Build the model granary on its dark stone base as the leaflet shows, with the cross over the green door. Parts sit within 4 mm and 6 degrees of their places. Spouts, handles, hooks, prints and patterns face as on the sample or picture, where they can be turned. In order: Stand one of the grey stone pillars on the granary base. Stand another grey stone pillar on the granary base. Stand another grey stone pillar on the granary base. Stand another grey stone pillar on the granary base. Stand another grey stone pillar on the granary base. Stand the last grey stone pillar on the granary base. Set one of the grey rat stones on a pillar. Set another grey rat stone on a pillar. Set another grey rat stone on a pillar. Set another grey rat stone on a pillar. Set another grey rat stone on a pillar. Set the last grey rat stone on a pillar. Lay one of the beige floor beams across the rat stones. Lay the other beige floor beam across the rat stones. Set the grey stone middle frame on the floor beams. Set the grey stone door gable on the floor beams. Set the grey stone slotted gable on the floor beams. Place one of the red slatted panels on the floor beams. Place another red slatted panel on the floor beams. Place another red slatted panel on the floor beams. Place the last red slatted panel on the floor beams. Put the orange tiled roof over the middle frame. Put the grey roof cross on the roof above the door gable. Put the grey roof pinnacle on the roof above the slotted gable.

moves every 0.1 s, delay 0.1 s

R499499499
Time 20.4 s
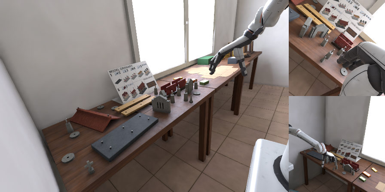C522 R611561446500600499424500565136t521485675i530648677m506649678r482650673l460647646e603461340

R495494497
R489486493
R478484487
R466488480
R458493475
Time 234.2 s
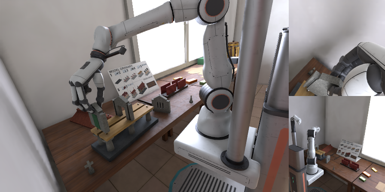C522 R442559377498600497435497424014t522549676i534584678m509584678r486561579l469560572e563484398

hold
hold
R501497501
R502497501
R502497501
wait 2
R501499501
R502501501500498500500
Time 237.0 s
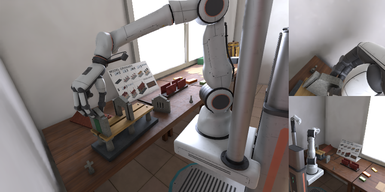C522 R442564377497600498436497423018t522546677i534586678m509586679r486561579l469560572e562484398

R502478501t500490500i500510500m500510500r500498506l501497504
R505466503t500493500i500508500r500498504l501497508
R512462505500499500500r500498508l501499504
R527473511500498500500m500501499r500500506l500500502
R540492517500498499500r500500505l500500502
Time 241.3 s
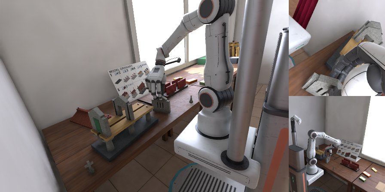C522 R514589452499600496451496413022t522544677i534586678m509589678r486557594l470556585e570483403

Ri499499499m500495500
R500500500t499500500m500495500
Rt500507498i499494498m499498499l500500499
Rt501519494i499488497m499493496r500501497l500500497
Rt503530489i498483495m499489494r500500496l501500496
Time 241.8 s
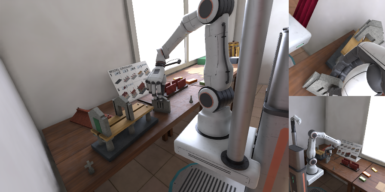C522 R514590452499600496451496413017t522546677i534584678m509584678r486557594l470556585e570483403

Rt503533488i497483494m499487494r500500496l501501496
R501499500t503532488r500500496l501501496
Ri496483494r500500496l501501497
Rr500501496l500501497
Rr500501496l500501497
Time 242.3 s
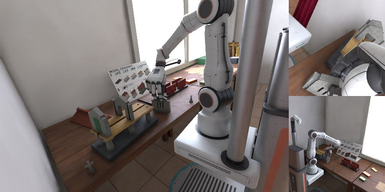C522 R514590453499600496451496413014t521548677i534582678m509584677r486557587l470557579e570483404

hold
R500494500r499501496l500501497
R500486500
R499474500500501500500r499501497l500501497
R497462501500503500500
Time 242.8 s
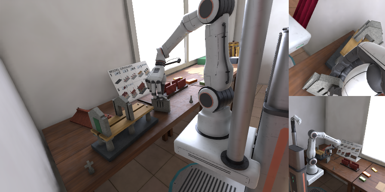C522 R514588453499600496451496413014t521548677i534582678m509584678r486559582l469559574e570483403

R493464504500508500500r500502498
R489476506500514500500
R487488507500518500500
R488493507500519500500
R489496506500518500500
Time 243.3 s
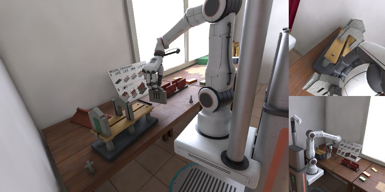C522 R509574455498600497435497424014t521548677i534582678m509584678r486560579l469559572e573483397

R489496505500519501500
R489496505501519501500
R490496505501518501500
R489496505501518501500
R489496505501519501500
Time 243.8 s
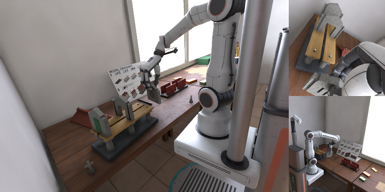C522 R503572458498600497413497451014t521548677i534582678m509584678r486560579l469559572e576483392

R489495505501519501500
R489495504501518501500
R488495504501518501500
R488495504501518501500
R488495504502519501500
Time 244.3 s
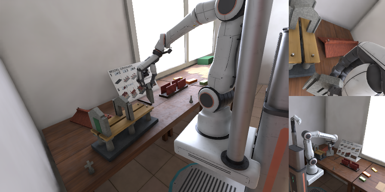C522 R496571461498600498401497484014t521548677i534582678m509584678r486560579l469559572e579484386

R489495504502519501500
R489494503501519501500
R488494502501518501500
R488493501501518501500
R488494501501518500500
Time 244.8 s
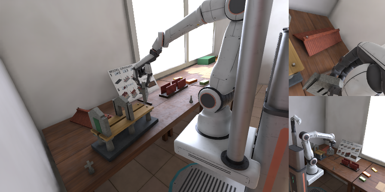C522 R490569463497600499402498520014t521548677i534582678m509584678r486560579l469559572e585485381

R489494500501518500500
R488493498501519501500
R489492496502519501500
R489491495501518500500
R491492493501518500500t505531488m499486493
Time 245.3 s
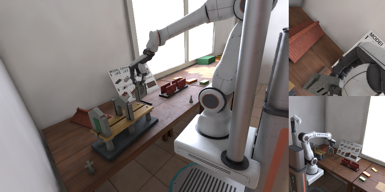C522 R483566463497600501415497553014t521548677i534582678m509584678r486560579l469559572e591487380

R492492492501518500500
R495492490501518500500
R496492489500518500500
R497493488500518500500
R498493488500518500500
